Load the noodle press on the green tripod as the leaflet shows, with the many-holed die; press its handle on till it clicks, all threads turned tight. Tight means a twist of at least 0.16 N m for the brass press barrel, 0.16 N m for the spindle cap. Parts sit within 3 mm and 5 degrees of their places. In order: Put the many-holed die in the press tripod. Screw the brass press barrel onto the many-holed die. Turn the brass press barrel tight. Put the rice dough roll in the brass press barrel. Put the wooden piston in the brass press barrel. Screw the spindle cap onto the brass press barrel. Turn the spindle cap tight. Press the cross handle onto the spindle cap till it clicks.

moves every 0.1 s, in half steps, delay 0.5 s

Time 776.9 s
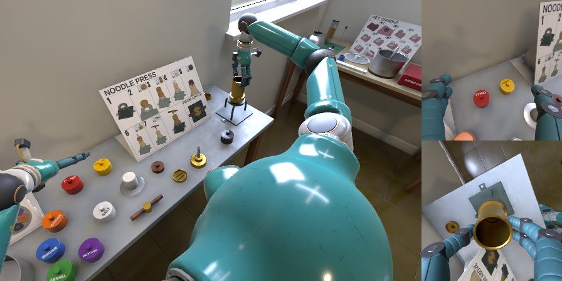C547 R537623460500600500539500408050t500467645i512533646m488534646e593578412 L396623340477560577596500529126t500575645i512426647m488426647e416617227

R494500498502590501500
R494500498502592501500
R494500500501592502500
R494500500502590501500
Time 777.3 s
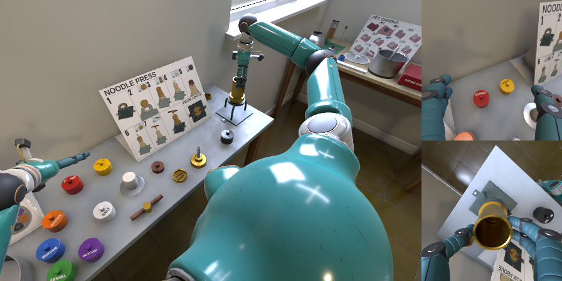C547 R538624460500600500487500401050t500467645i512533646m488534646e594579412 L396623340477560577596500529126t500575645i512426647m488426647e417617227

R496500501502590501500
R495500503502590501500
R495500503502590501500
R495500503502590501500
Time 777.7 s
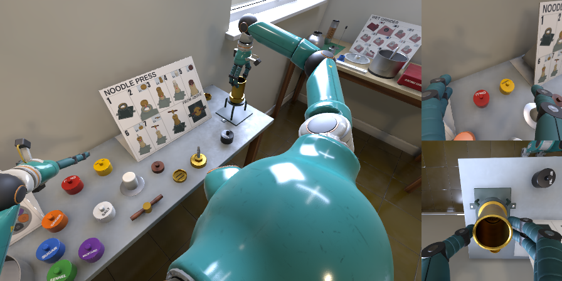C547 R538624460500600500427500431050t500467645i512533646m488534646e593579413 L396623340477560577596500529126t500575645i512426647m488426647e416617227

R495500503502590501500
R495500503502592501500
R497500503502592501500
R497502503502590501500
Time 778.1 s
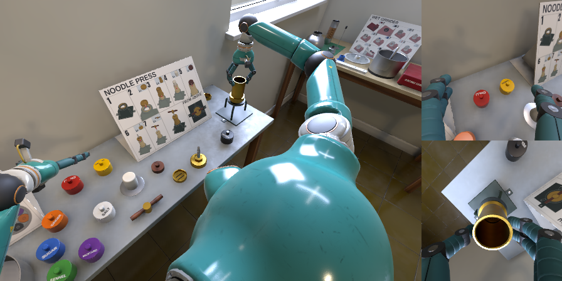C547 R538624459500600499400500492050t500467645i512533646m488534646e593580413 L396623340477560577596500529126t500575645i512426647m488426647e416617227

R497502503502590501500
R499500504502590501500
R499500504502592501500
R499502504502592501500
